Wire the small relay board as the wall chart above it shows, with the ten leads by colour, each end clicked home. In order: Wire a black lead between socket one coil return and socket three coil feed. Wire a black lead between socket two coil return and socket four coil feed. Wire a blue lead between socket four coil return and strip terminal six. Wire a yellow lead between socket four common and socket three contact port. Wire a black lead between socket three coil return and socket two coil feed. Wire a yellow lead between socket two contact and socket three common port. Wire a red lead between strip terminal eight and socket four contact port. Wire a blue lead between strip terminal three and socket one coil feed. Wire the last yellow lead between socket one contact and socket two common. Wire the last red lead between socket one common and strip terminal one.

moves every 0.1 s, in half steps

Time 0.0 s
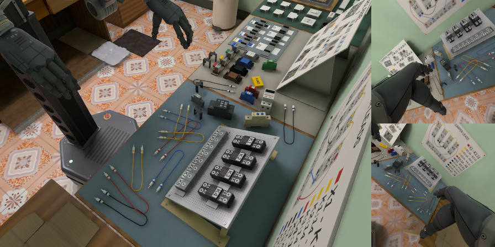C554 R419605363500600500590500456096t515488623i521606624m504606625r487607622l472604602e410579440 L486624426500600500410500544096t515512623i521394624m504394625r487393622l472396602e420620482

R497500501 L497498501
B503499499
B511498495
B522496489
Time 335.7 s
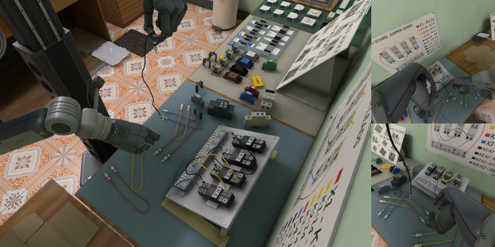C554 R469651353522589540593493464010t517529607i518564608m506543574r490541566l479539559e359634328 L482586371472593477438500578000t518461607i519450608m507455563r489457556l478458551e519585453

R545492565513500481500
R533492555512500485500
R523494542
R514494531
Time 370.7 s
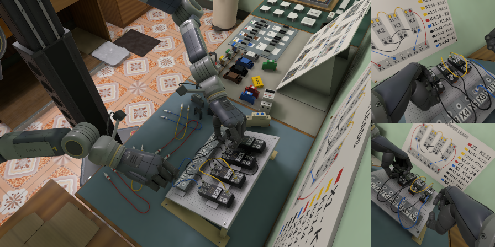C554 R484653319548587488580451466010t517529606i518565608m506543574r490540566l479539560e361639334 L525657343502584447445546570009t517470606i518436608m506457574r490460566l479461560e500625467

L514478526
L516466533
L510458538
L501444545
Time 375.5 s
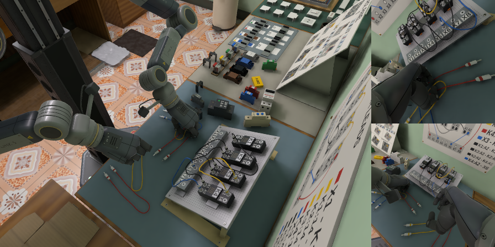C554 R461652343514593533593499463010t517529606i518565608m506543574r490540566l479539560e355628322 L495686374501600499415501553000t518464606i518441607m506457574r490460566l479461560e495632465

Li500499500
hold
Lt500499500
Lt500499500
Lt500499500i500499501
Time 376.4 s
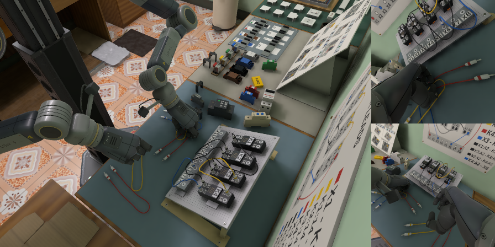C554 R461652343514593533593499463010t517529606i518565608m506543574r490540566l479539560e355628322 L495686374501600499415501553000t518459606i519440607m506457574r490460566l479461560e495632465

hold
hold
Lt500497500
hold
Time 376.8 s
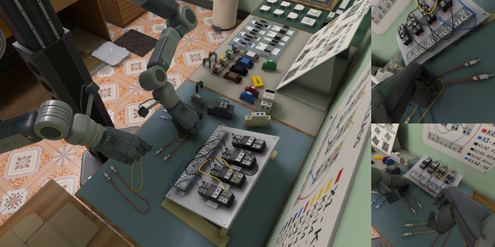C554 R461652343514593533593499463010t517529606i518565608m506543574r490540566l479539560e355628322 L495686374501600499415501553000t517457606i518440607m506457574r490460566l479461560e495632465

hold
hold
Lt501500499i500501500m500500499r500500499l500500499
Lt501498498i500503499m500500497r500500497l500500497
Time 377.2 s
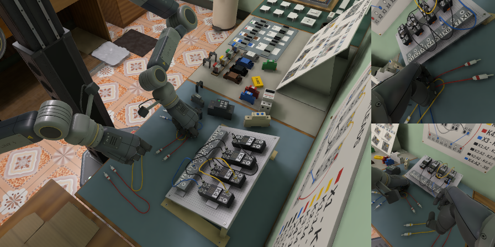C554 R461652343514593533593499463010t517529606i518565608m506543574r490540566l479539560e355628322 L495686374501600499415501553000t517455606i518440607m506457574r490460566l479461559e495632465

Ll501500497
Li500502500m500500497r500500497
Lm500500497r500500497l501499498
Lm500500497l500500498
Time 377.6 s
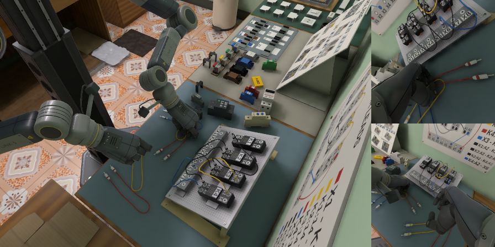C554 R461652343514593533593499463010t517529606i518565608m506543574r490540566l479539560e355628322 L495686374501600499415501553000t518455605i518441606m506456570r490460562l479461556e495632465

Lm500500497r500500497l500500498
L497502503m500500497l500500498
L497494503m500500497r500499498l500499498
L497486503m500500497
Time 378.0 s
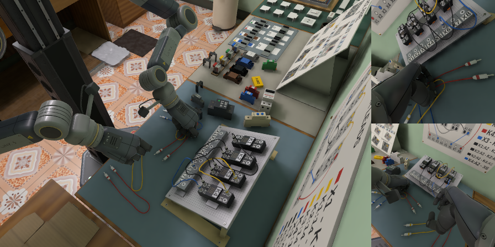C554 R461652343514593533593499463010t517529606i518565608m506543574r490540566l479539560e355628322 L495685374500600500415500553000t518455605i518441606m506456567r491460559l479460554e495632465

L499480502m500499498l500499499
L499476502r499499499l500499499
L499472502
L499470502
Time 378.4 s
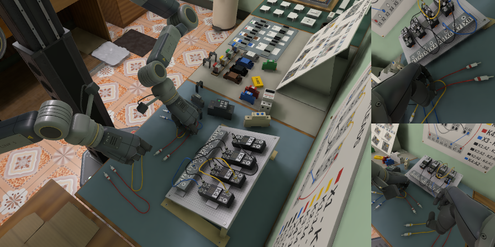C554 R461652343514593533593499463010t517529606i518565608m506543574r490540566l479539560e355628322 L495681375500600500415500553000t518455605i518441606m506455565r490459558l478459552e496631464

L498480499i500502500r500499499
hold
hold
Lt500498499
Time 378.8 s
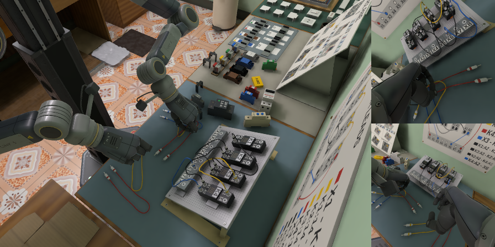C554 R461652343514593533593499463010t517529606i518565608m506543574r490540566l479539560e355628322 L495678374500600500415500553000t518455605i518442607m506455565r490458557l478459552e496631464

hold
hold
hold
hold
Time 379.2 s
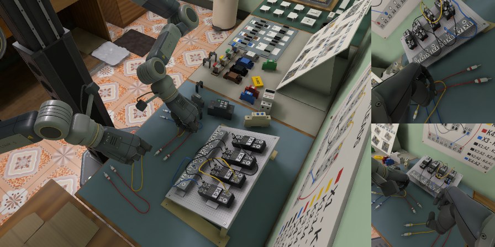C554 R461652343514593533593499463010t517529606i518565608m506543574r490540566l479539560e355628322 L495678374500600500415500553000t518455605i518442607m506455565r490458557l478459552e496631464

hold
hold
hold
hold
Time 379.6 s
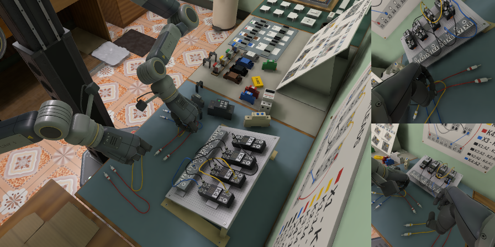C554 R461652343514593533593499463010t517529606i518565608m506543574r490540566l479539560e355628322 L495678374500600500415500553000t518455605i518442607m506455565r490458557l478459552e496631464

hold
hold
hold
hold
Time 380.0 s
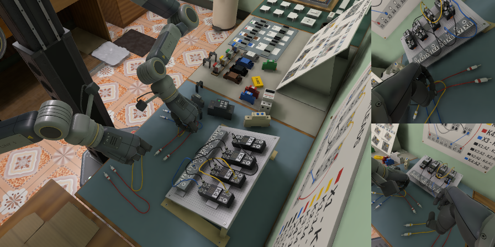C554 R461652343514593533593499463010t517529606i518565608m506543574r490540566l479539560e355628322 L495678374500600500415500553000t518455605i518442607m506455565r490458557l478459552e496631464

hold
hold
hold
hold
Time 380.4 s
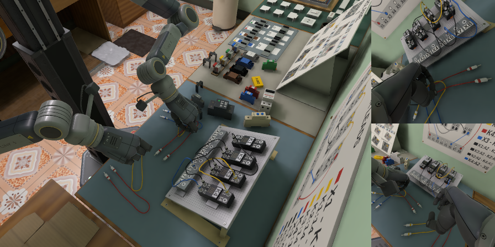C554 R461652343514593533593499463010t517529606i518565608m506543574r490540566l479539560e355628322 L495678374500600500415500553000t518455605i518442607m506455565r490458557l478459552e496631464

L498482499
L496464494497502503500e513488494
L492444487494506506500
L491430478491510507500
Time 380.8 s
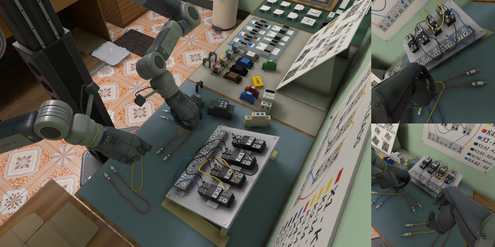C554 R461652343514593533593499463010t517529606i518565608m506543574r490540566l479539560e355628322 L494671373498600497416500554000t518455605i518442607m506455565r490458557l478459552e498629463

L488422474491514507500
L490420475491514507500e524478481
L491420478490512509500e523476483
L492418482490512509500e522474487
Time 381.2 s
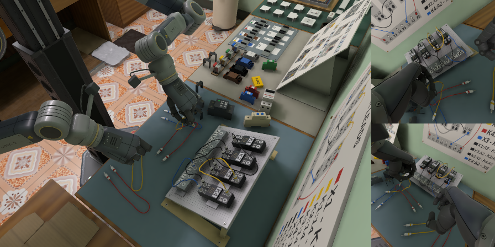C554 R461652343514593533593499463010t517529606i518565608m506543574r490540566l479539560e355628322 L492654367491599491422499562000t518455605i518442607m506455565r490458557l478459552e503624459

L494412487488514509500e522472491
L496406492488514510500e524470494
L499404497488514510500e523468496
L497404503488514510500e520468499
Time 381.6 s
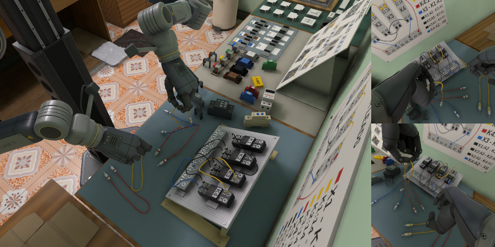C554 R461652343514593533593499463010t517529606i518565608m506543574r490540566l479539560e355628322 L491634364483597484429499570000t518455605i518442607m506455565r490458557l478459552e508618457

L490416511490512511500e515474501
L479430518490512509500e511482504
L473448522494510506500
L473462522494508506500
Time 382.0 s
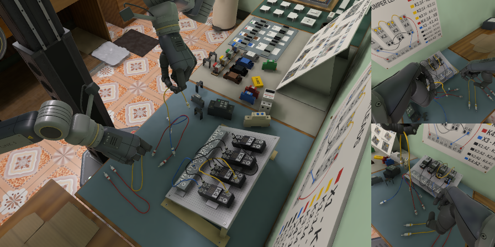C554 R461652343514593533593499463010t517529606i518565608m506543574r490540566l479539560e355628322 L487619367475595479435500576000t518455605i518442607m506455565r490458557l478459552e510613458

L477476517
L483484511497504503500
L491492507
hold
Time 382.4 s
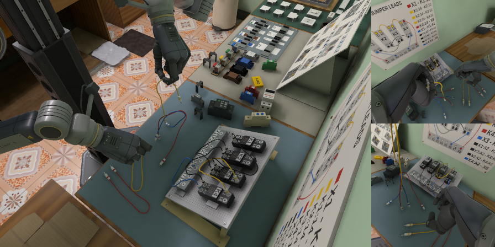C554 R461652343514593533593499463010t517529606i518565608m506543574r490540566l479539560e355628322 L483615369472593477438500578000t518455605i518442607m506455565r490458557l478459552e510613458

hold
hold
hold
hold
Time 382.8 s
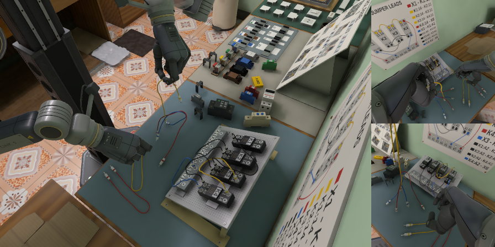C554 R461652343514593533593499463010t517529606i518565608m506543574r490540566l479539560e355628322 L483615369472593478438500578000t518455605i518442607m506455565r490458557l478459552e510613458

hold
hold
hold
hold
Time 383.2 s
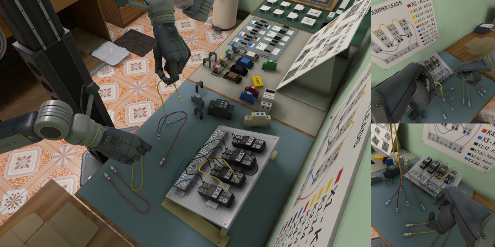C554 R461652343514593533593499463010t517529606i518565608m506543574r490540566l479539560e355628322 L483615369472593478438500578000t518455605i518442607m506455565r490458557l478459552e510613458

hold
hold
hold
hold
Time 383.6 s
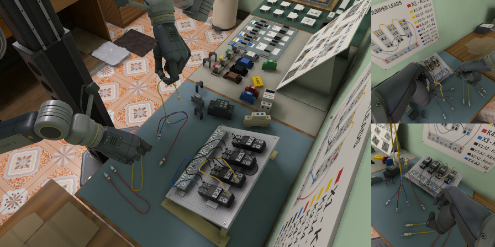C554 R461652343514593533593499463010t517529606i518565608m506543574r490540566l479539560e355628322 L483615369472593478438500578000t518455605i518442607m506455565r490458557l478459552e510613458

hold
L494518500
L487536500
L483546500
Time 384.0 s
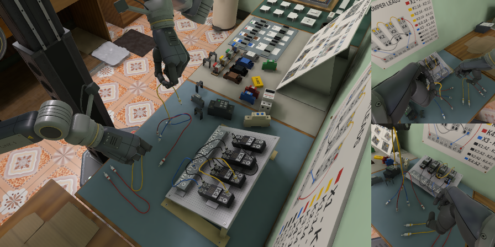C554 R461652343514593533593499463010t517529606i518565608m506543574r490540566l479539560e355628322 L482619369472593478438500578000t518455605i518442607m506455565r490458557l478459552e508616459

L483548500e479530518
L485550501e476528519
L485548499e475530516
L484548498e474530514
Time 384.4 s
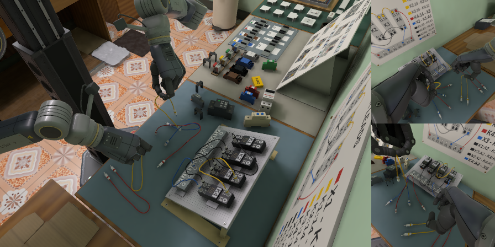C554 R461652343514593533593499463010t517529606i518565608m506543574r490540566l479539560e355628322 L479630369472593478438500578000t518455605i518442607m506455565r490458557l478459552e503623463

L485546501e475526516
L487538502
L491530501
L494520500
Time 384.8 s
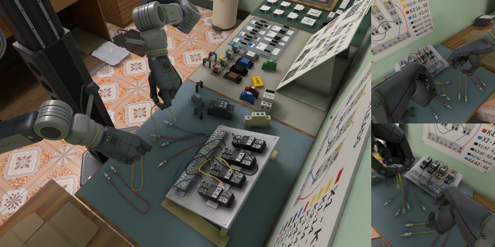C554 R461652343514593533593499463010t517529606i518565608m506543574r490540566l479539560e355628322 L476638368472593478438500578000t518455605i518442607m506455565r490458557l478459552e498628466

L496512501
L496506501
hold
hold
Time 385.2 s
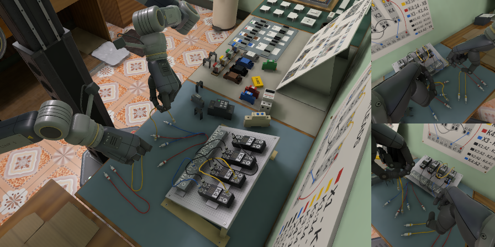C554 R461652343514593533593499463010t517529606i518565608m506543574r490540566l479539560e355628322 L476640368472593478438500578000t518455605i518442607m506455565r490458557l478459552e497629466

hold
hold
hold
hold
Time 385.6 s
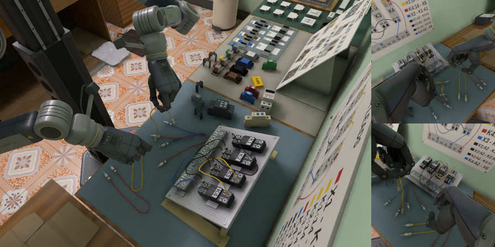C554 R461652343514593533593499463010t517529606i518565608m506543574r490540566l479539560e355628322 L476640368472593478438500578000t518455605i518442607m506455565r490458557l478459552e497629466

hold
hold
hold
hold
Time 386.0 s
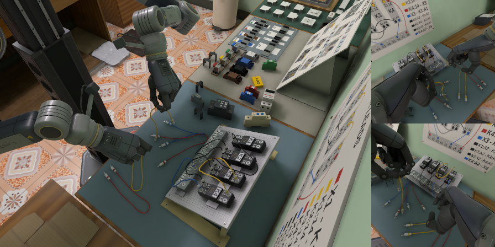C554 R461652343514593533593499463010t517529606i518565608m506543574r490540566l479539560e355628322 L476640368472593478438500578000t518455605i518442607m506455565r490458557l478459552e497629466

hold
hold
L499478504
L499454504
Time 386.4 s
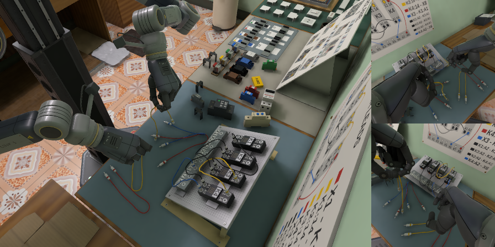C554 R461652343514593533593499463010t517529606i518565608m506543574r490540566l479539560e355628322 L476638368472593477437500578000t518455605i518442607m506455565r490458557l478459552e498628466

L499440502
L504436501e538460467
L510436502e537456473
L516438504
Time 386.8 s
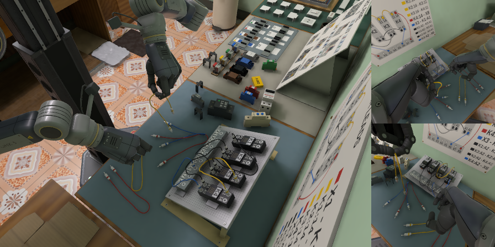C554 R461652343514593533593499463010t517529606i518565608m506543574r490540566l479539560e355628322 L477625368472593477438500578000t518455605i518442607m506455565r490458557l478459552e505621459

L517448506
L515460505
L512470502
L508480503
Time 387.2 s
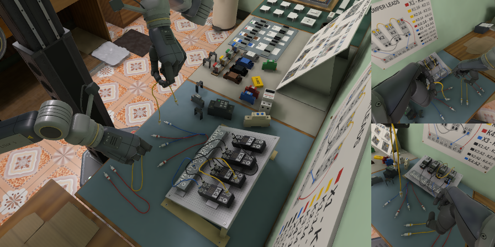C554 R461652343514593533593499463010t517529606i518565608m506543574r490540566l479539560e355628322 L481616369472593477437500578000t518455605i518442607m506455565r490458557l478459552e509615457

L501490503
L499496502
hold
hold
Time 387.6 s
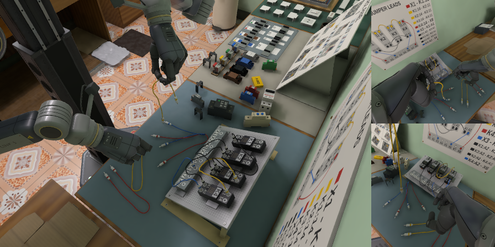C554 R461652343514593533593499463010t517529606i518565608m506543574r490540566l479539560e355628322 L481615369472593478438500578000t518455605i518442607m506455565r490458557l478459552e510614456

hold
hold
hold
hold
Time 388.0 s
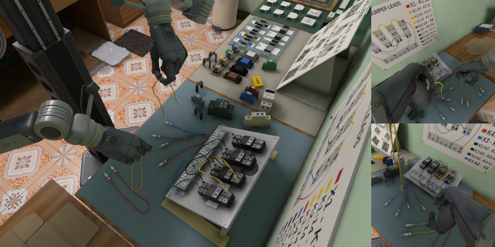C554 R461652343514593533593499463010t517529606i518565608m506543574r490540566l479539560e355628322 L481615369472593478438500578000t518455605i518442607m506455565r490458557l478459552e510614456

hold
hold
hold
hold
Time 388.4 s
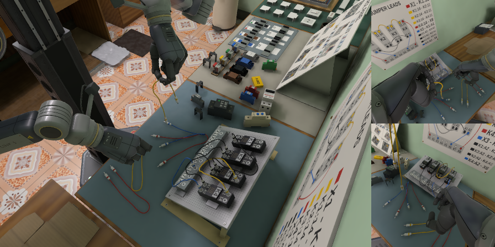C554 R461652343514593533593499463010t517529606i518565608m506543574r490540566l479539560e355628322 L481615369472593478438500578000t518455605i518442607m506455565r490458557l478459552e510614456

hold
hold
R516500521
R536500543501500498500
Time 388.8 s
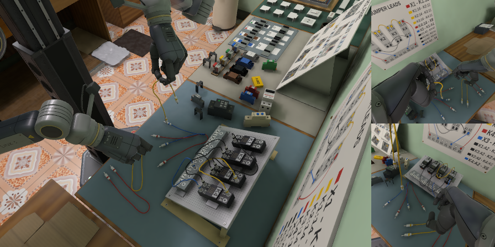C554 R463652344514593533593499463010t517529606i518565608m506543574r490540566l479539560e357629322 L481615369472593478438500578000t518455605i518442607m506455565r490458557l478459552e510614456

R553500564499500496500
R561500573498500495500e584528503
R556500569
R543500558499500496500
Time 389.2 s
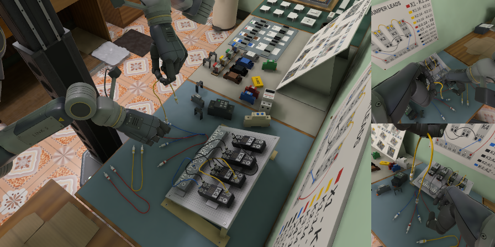C554 R475652358516593532593497464010t517529606i518565608m506543574r490540566l479539560e374634322 L481615369472593478438500578000t518455605i518442607m506455565r490458557l478459552e510614456

R529498544
R516498533
R511498529
R510498525
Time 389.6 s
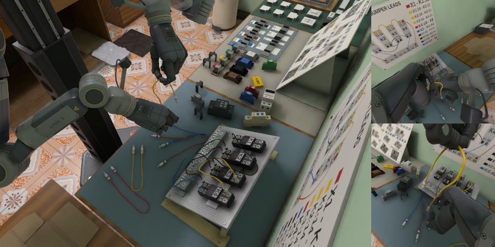C554 R480652366517593532593495464010t517529606i518565608m506543574r490540566l479539560e382637325 L481615369472593478438500578000t518455605i518442607m506455565r490458557l478459552e510614456

R505500517
hold
hold
hold
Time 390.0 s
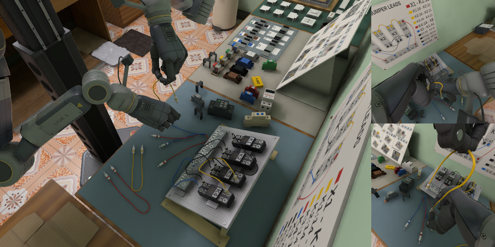C554 R481652368518593532593495463010t517529606i518565608m506543574r490540566l479539560e384638326 L481615369472593477438500578000t518455605i518442607m506455565r490458557l478459552e510614456

R499500502
R502502501t500504501i500496500
R502502501t500505500i500495500
Ri500495500
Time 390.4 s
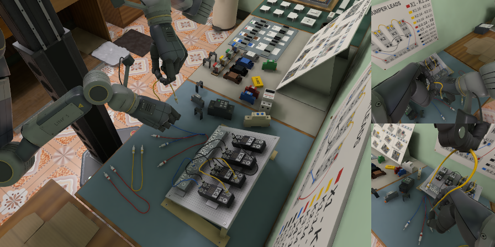C554 R481653368517593532593495464005t517533606i518561608m506543574r490540566l479539560e384638326 L481615369472593477438500578000t518455605i518442607m506455565r490458557l478459552e510614456

Ri501495500
Ri501495500
Rt500501500i501495499
Rt500502500i500495499
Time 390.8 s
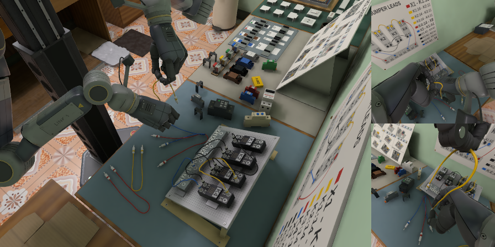C554 R481653368518593532593495464000t517535606i519556608m506543574r490540566l479539560e384638326 L481615369472593477438500578000t518455605i518442607m506455565r490458557l478459552e510614456

Rt500503500i500495499
Rt500503500i500496500
Rt500503500i501496500
Rt500503500i501496499
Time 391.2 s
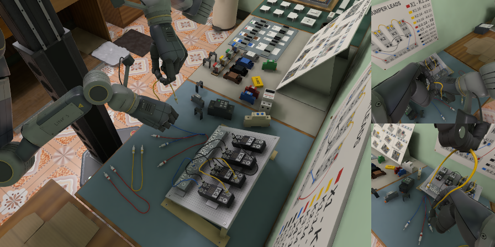C554 R481653368518593532593495464000t518537607i519552608m506543574r490540566l479539560e384638326 L481615369472593477438500578000t518455605i518442607m506455565r490458557l478459552e510614456

Rt500504500i501495499
Rt500505500
Rt500502498i500497498
Rt501507496i501493495m500500498r500501498l500501498
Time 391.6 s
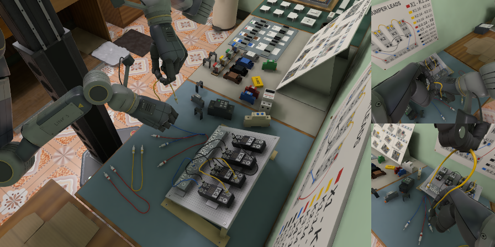C554 R481653368518593532593495464000t518538607i519551609m506543574r490540566l479539560e384638326 L481615369472593477438500578000t518455605i518442607m506455565r490458557l478459552e510614456

R496496499t501511493i502490492m500500497r500500497l501500497 L499498502
R490476492i502490493m500500497 L504498508500498500500
R482452481499500502500m500500497r500500497l501500497e506478472 L509496516
R473430469m500500497r500500497e508466460 L511496521500498500500
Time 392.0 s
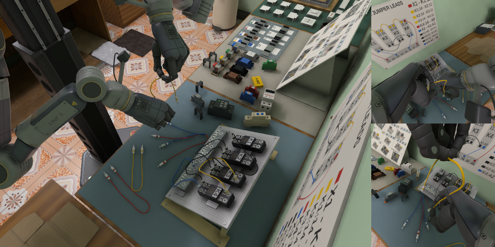C554 R479646365517593532593496463000t518539607i520550608m506544570r490540562l479539556e384636323 L483614371472593477437500577000t518455605i518442607m506455565r490458557l478459552e510614458

R469412463m500500497l500500498e510460455 L514496526500496500500
R469404463501500503500m500500497r500500497l500500498e518454451 L517494530500496500500
R473400469m500500497l500500498e528444451 L518492528500496500500
R482396479501500503500m500500497r500501497l500501498e544434450 L509492516500494500500
